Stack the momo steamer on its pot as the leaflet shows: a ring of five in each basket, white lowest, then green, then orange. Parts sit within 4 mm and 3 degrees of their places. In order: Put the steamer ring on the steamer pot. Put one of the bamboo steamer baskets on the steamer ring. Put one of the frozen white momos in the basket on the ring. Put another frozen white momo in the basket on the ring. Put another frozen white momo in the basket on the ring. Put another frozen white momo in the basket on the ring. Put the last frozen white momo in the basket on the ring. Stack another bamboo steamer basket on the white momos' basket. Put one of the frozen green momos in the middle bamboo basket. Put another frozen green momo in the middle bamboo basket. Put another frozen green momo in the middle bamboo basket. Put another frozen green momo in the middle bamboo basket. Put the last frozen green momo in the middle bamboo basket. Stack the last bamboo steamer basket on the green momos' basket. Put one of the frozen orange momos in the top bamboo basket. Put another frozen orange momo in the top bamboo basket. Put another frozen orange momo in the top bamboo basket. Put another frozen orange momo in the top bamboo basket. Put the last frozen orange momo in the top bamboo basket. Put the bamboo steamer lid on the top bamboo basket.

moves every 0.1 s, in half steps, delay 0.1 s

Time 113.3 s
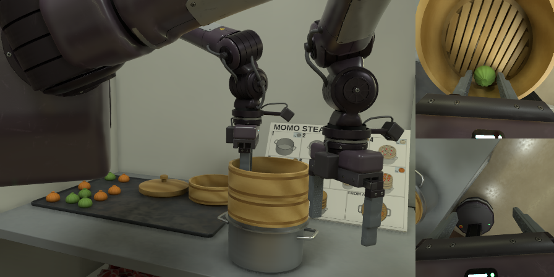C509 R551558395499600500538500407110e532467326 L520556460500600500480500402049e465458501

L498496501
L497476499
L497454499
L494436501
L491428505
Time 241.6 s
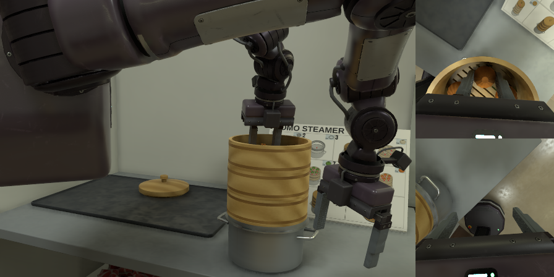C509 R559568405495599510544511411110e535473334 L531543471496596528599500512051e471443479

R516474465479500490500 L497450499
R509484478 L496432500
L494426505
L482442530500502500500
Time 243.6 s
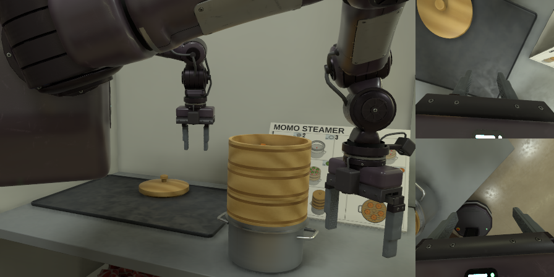C509 R561565401499600501545501411110e534470335 L485556545502600508599500483049e414472523

L445546576495510503500e483540506
L446544575496510502500e491534505
L446542575496510500500e497526504
L445544576494510501500e511516503
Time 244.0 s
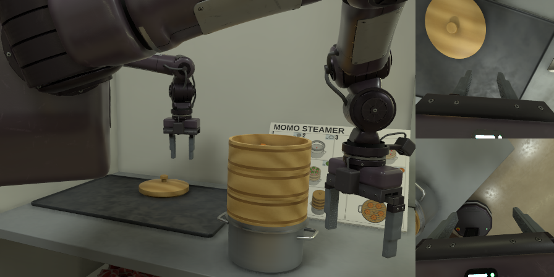C509 R561565401499600501545501411110e534470335 L475566560501600504597500476049e410480524

L447544577494510501500e522516504
L448542574496508502500e530520505
L451540570498506501500
L461530556
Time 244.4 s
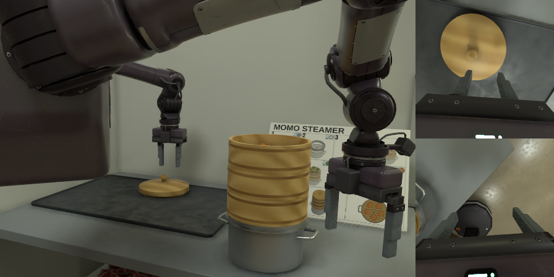C509 R561565401499600501545501411110e534470335 L463576578500600500596500470049e416484525

L472520537
L484508517
hold
hold
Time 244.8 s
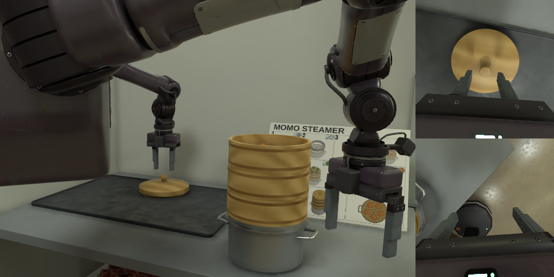C509 R561565401499600501545501411110e534470335 L460579583500600500595500470049e419485525

hold
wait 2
L499498494
R497498495 L500498491
L500496491
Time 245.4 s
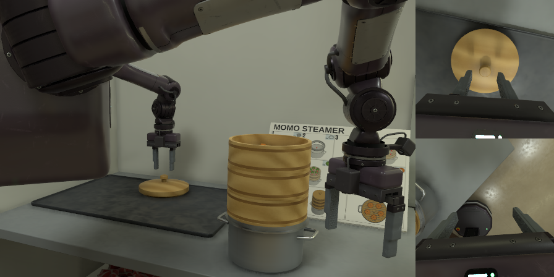C509 R561565401499600501545501411110e534470335 L460579583500600500595500470049e418485525

L499496494
hold
hold
L496514497
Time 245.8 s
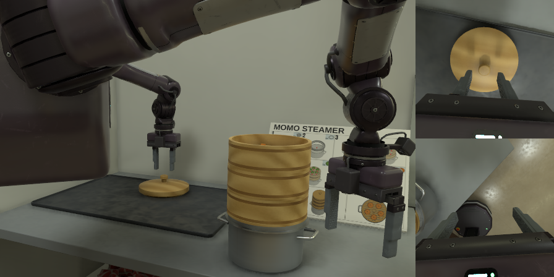C509 R561565400499600501545501411110e534470335 L460579582500600500595500470049e418485525

L496530497
L499534498
L499534498e520524503
L498528496e516522501
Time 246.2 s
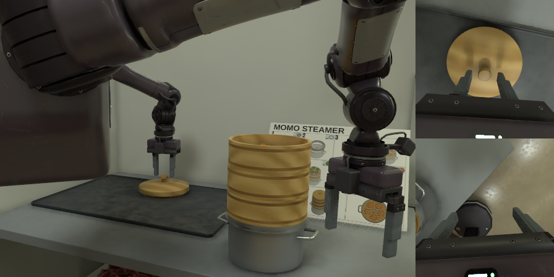C509 R561565400499600501545501411110e534470335 L460587583500600500595500470049e420489525

L497518495e513514500
L498506496e512508501
Le509506500
hold
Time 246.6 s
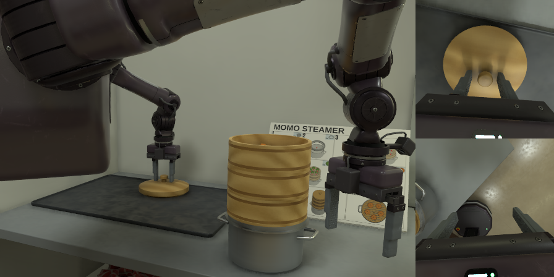C509 R561565400499600501545501411110e534469335 L460590583500600500595500470049e421491525

R499498498 L500496496500500500460
L500496496500500500460
L498496496500500500460
hold
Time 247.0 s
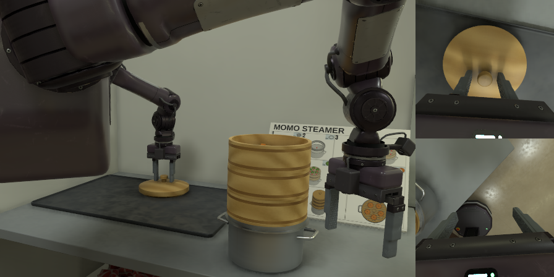C509 R561565400499600501545501411110e534469335 L460589582500600500595500470049e421491525

hold
L498498496500500500464
hold
hold
hold
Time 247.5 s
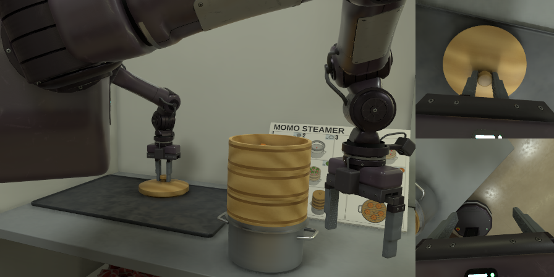C509 R561565400499600501545501411110e534469335 L460589582500600500595500470027e421491525

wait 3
L503478489
L510462477
L526462451
L541470423500502500500
